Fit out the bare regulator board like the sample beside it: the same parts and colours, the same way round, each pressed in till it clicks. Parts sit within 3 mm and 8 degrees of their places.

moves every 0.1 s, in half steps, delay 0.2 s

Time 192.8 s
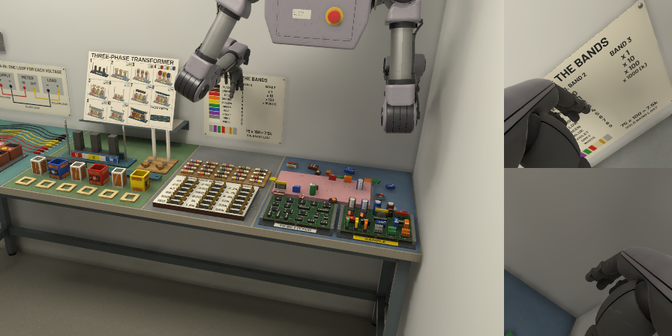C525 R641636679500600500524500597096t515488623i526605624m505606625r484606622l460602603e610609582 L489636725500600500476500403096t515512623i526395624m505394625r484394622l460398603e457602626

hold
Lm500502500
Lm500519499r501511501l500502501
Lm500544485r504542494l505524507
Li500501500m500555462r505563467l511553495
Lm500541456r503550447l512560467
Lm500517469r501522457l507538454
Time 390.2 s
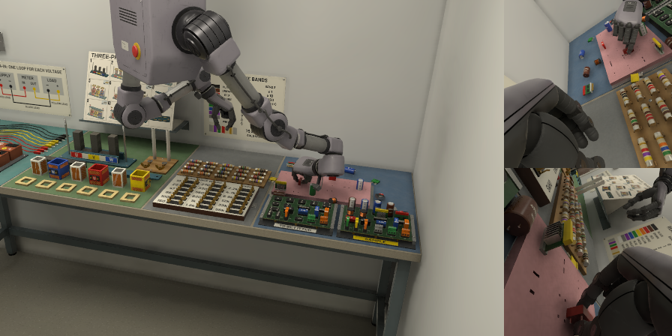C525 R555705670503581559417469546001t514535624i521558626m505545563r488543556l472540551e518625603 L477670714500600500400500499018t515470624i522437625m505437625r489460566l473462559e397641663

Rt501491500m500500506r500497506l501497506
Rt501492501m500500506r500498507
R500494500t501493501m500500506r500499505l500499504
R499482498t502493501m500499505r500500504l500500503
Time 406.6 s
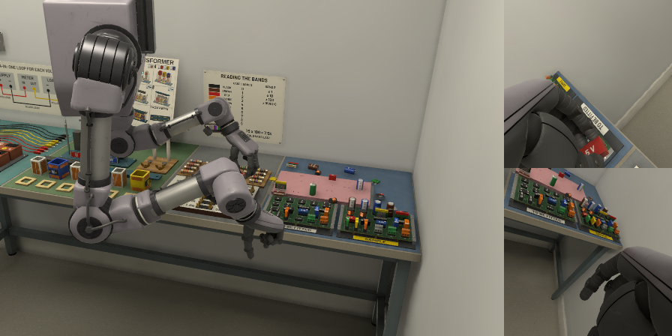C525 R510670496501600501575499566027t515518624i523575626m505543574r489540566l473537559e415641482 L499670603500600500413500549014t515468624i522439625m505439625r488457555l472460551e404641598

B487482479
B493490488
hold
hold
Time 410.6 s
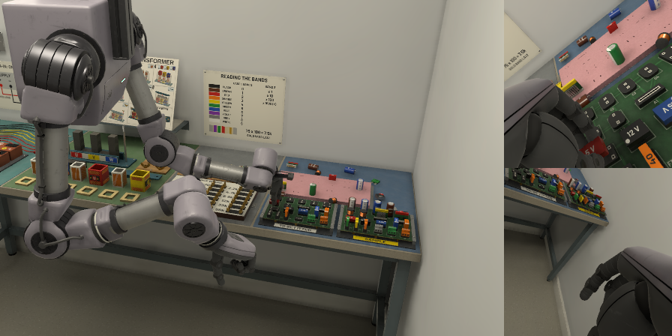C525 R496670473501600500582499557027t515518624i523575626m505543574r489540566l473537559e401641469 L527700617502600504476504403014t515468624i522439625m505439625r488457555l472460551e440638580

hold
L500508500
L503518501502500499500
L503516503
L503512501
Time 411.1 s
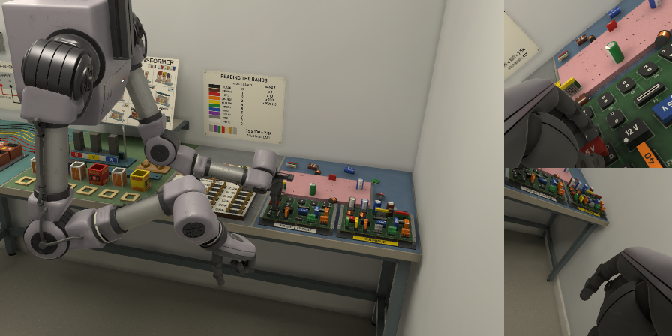C525 R496670474501600500582499557027t515518624i523575626m505543574r489540566l473537559e401641469 L528700617503600504475504403014t515468624i522439625m505439625r488457555l472460551e440638580

L500508500
L500506500
hold
L499504498
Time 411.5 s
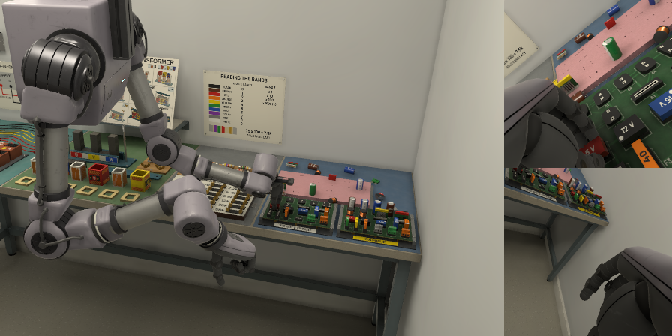C525 R496670474501600500582499557027t515518624i523575626m505543574r489540566l473537559e401641469 L528703617503600505475505403014t515468624i522439625m505439625r488457555l472460551e441638581

hold
hold
L497506499t506459477i498525488m500520489
L495510498
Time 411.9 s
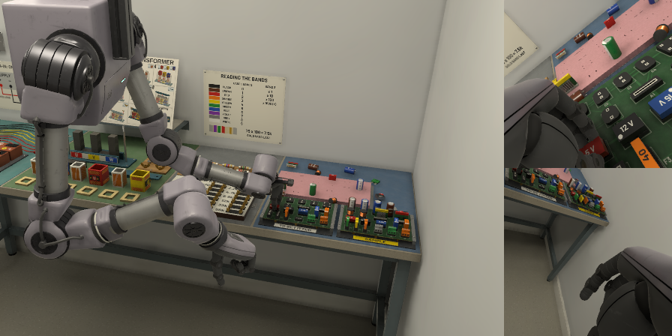C525 R496670474501600500582499557027t515518624i523575626m505543574r489540566l473537559e401641469 L528704617503600505475505403014t515468624i522439625m505439625r488457555l472460551e441638581

L494514496
L491520495
L489524494
L485530491t506458476i498524489m500521489
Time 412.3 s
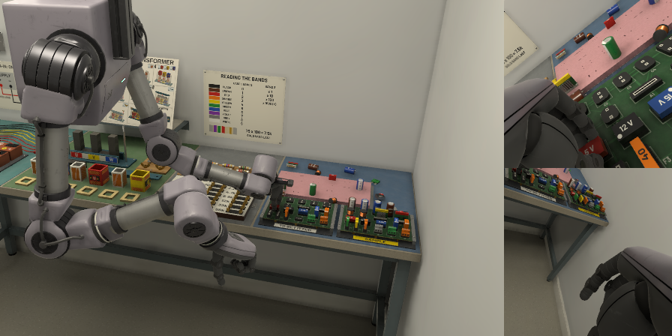C525 R496670474501600500582499557027t515518624i523575626m505543574r489540566l473537559e401641469 L528704617504600505475506403013t515467623i522439625m505439624r488457555l472460551e441638580

L483534490
L480538489
L478542490
L475546489
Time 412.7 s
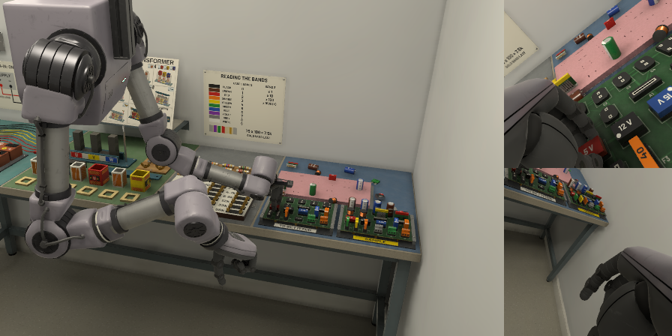C525 R497670474501600500582499557027t515518624i523575626m505543574r489540566l473537559e401641469 L528705617505600506475507403013t514467623i522439625m505439624r488457555l472460551e440638580

L475546489
hold
hold
L483534490
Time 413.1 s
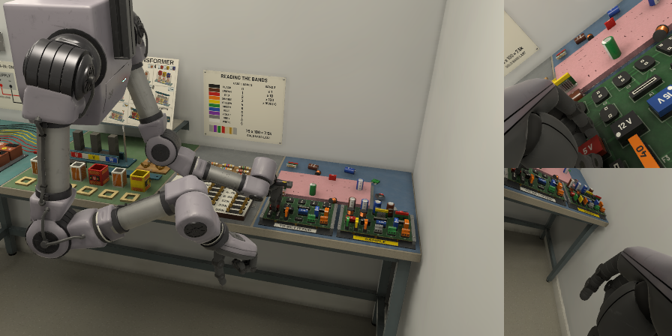C525 R497670474501600500582499557027t515518624i523575626m505543574r489540566l473537559e401641469 L528705617505600506475507403013t514467623i522439625m505439624r488457555l472460551e440638580

L489522494
L495512498
L500504500t505468485i498519493m500517493
L500504500t501488496i499506498m500506498
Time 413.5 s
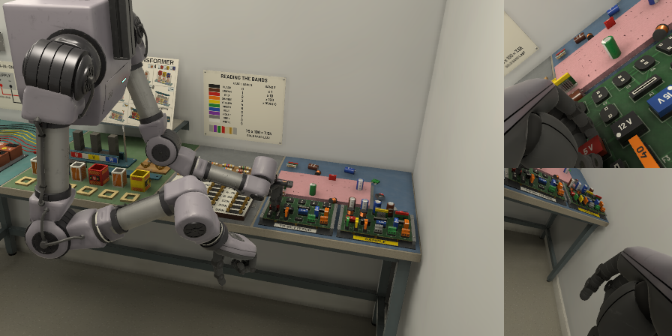C525 R496670474501600500582499557027t515518624i523575626m505543574r489540566l473537559e401641469 L528705617504600506475506403013t514467623i522439625m505439624r488457555l472460551e440638580

L500504500498500501500t500500499i500499500m500500499
Lt500500499m500499500
Li500499500m500499500
Lt500499500i500499500m500499500
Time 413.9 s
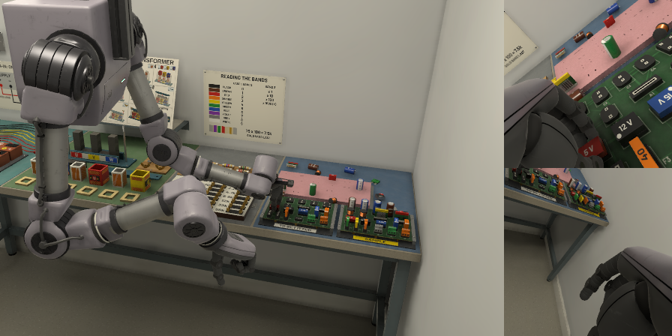C525 R496670474501600500582499557027t515518624i523575626m505543574r489540566l473537559e401641469 L528705617503600505476505403017t514469623i522438625m505438624r488457555l472460551e441638581

L500500500t500501500i500498500m500498500
L500494500i500498500
L500484500t500502500
L500470500i500500499m500501500
L500458500i500501500r500501502l500501502
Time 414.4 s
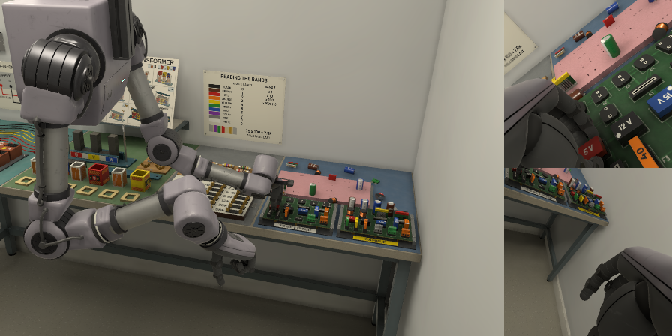C525 R496670473501600500582499557027t515518624i523575626m505543574r489540566l473537559e401641469 L528704617503600504475505403020t514470623i522435625m505435624r488457555l472460551e442638581

L500444500t501501501i500500501m500500501r500501505l501502505
L500430500i500499501r500501505l501502506
L500424500r500501505l500501505
L500428500m500499500r500501505l500500504
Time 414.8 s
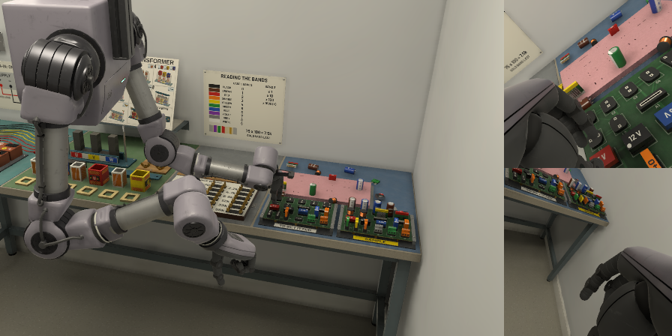C525 R496670474501600500582499557027t515518624i523575626m505543574r489540566l473537559e401641469 L528697617503600504475505403021t514471623i522435625m505436624r488458557l472461552e440638580

L500456500t500500501r500501504
Lr500501503
Lr500501502
hold
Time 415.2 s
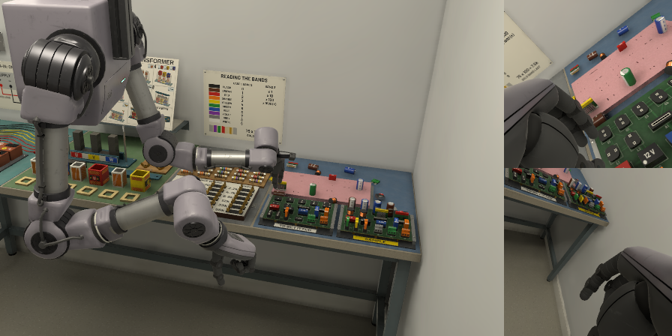C525 R496670474501600500582499557027t515518624i523575626m505543574r489540566l473537559e401641469 L528682617504600504475505403023t515472624i522434626m505435625r489459563l473462559e439639580

hold
hold
hold
L501500502
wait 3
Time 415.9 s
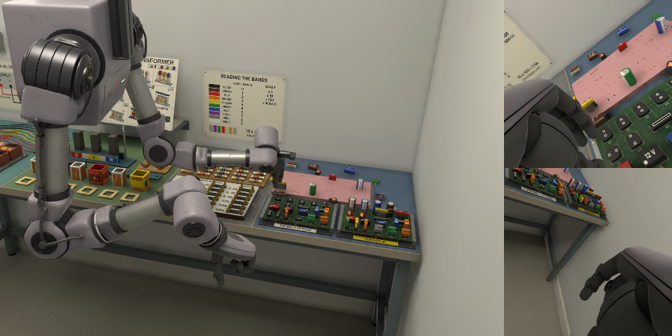C525 R496670474501600500582499557027t515518624i523575626m505543574r489540566l473537559e401641469 L528681617503600504475505403023t515472625i522434626m505434625r489460566l473462559e439639580

B505500500
B517501501
B532502503
B545502504
B550502503
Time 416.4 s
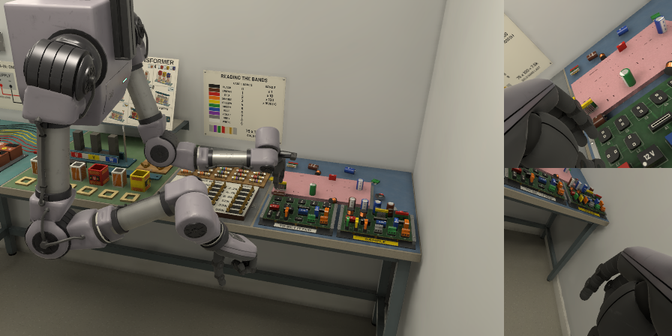C525 R498670474500600500582500558027t515518624i523575626m505543574r489540566l473537559e403641469 L530682617503600504476505403023t515472625i522434626m505434625r489460566l473462559e442639580

B546502503
B532502502
B516501501
hold
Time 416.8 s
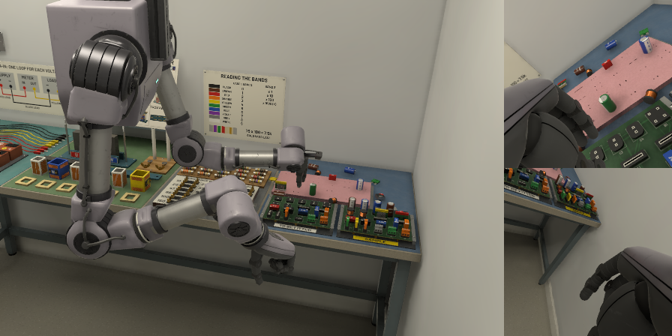C525 R520670475501600500581499558027t515518624i523575626m505543574r489540566l473537559e424641470 L550681620504600504477505403023t515472625i522434626m505434625r489460566l473462559e461639581

hold
hold
hold
hold
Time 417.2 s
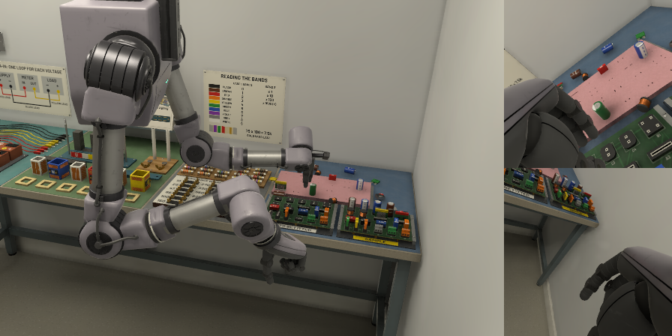C525 R523670476500600500581500559027t515518624i523575626m505543574r489540566l473537559e428641470 L553682620503600504477505403023t515472625i522434626m505434625r489460566l473462559e465639582

hold
L480512529498500501500
L461522559
L450528575497500503500
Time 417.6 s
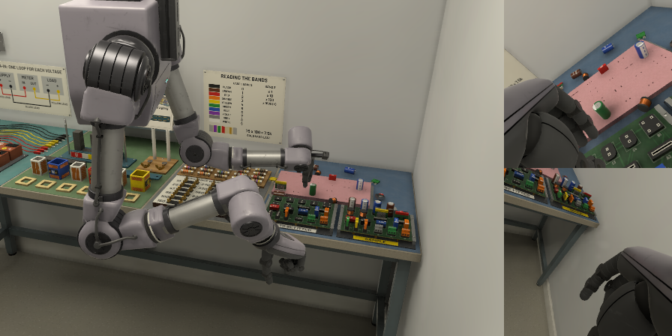C525 R523670476501600500581499559027t515518624i523575626m505543574r489540566l473537559e428641470 L553681620503600504477505403023t515472625i522434626m505434625r489460566l473462559e465639581

L453526571
L455526571498500501500
L451528572496500502500
L453526571
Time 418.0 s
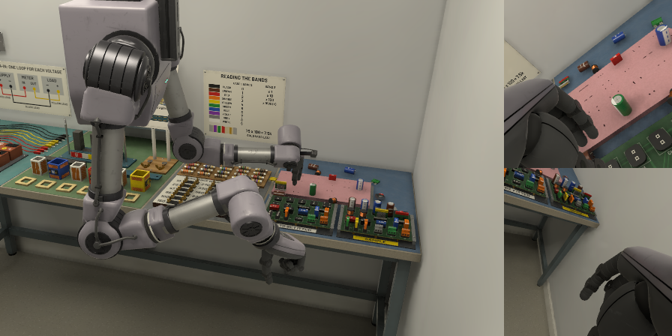C525 R523670476500600500581499559027t515518624i523575626m505543574r489540566l473537559e428641470 L546686632502600503477503403023t515472625i522434626m505434625r489460566l473462559e457640593

L457524565497500503500
L474514540
L491506515
hold
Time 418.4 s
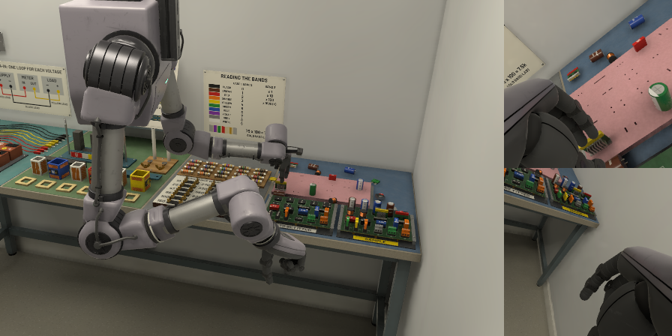C525 R523670476501600500581499559027t515518624i523575626m505543574r489540566l473537559e428641470 L536692647501600501476501403023t515472625i522434626m505434625r489460566l473462559e448639607

L499500498
L499502503
L503522516
L507542525
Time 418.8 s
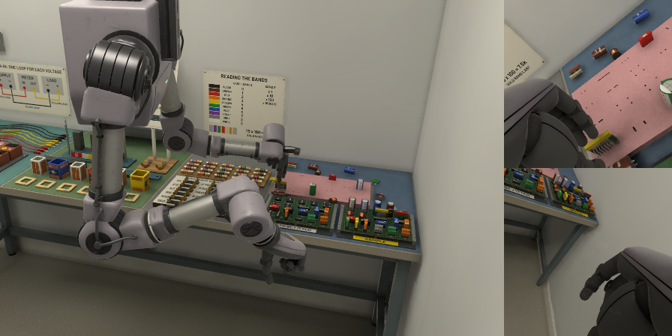C525 R523670476501600500581499559027t515518624i523575626m505543574r489540566l473537559e428641470 L533693651500600500477500403023t515472625i522434626m505434625r489460566l473462559e447639609

L506544524
L504536514
L502526504
L500520500
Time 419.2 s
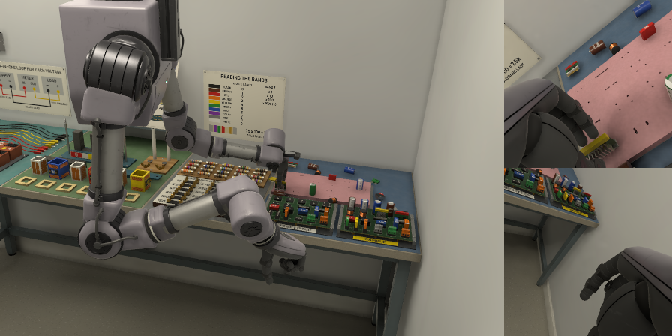C525 R523670476501600500581499559027t515518624i523575626m505543574r489540566l473537559e428641470 L534700655499600500477500403023t515472625i522434626m505434625r489460566l473462559e450638610

L500510500
hold
L500500500
Lt500497500i500503500m500502500
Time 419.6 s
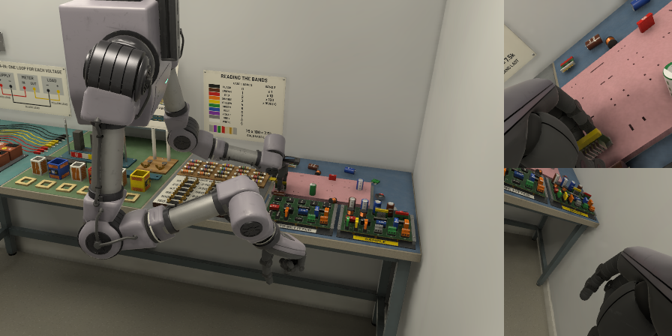C525 R523670476501600500581499559027t515518624i523575626m505543574r489540566l473537559e428641470 L535704655499600500477500403023t515472625i522434626m505434625r489460566l473462559e452638609

Lt500494500i499506500m500505500
Li499506500
Lt500494500i499507500m500505500
Lt500495500i499507500m500505500
Lt500495500i499507500m500505500
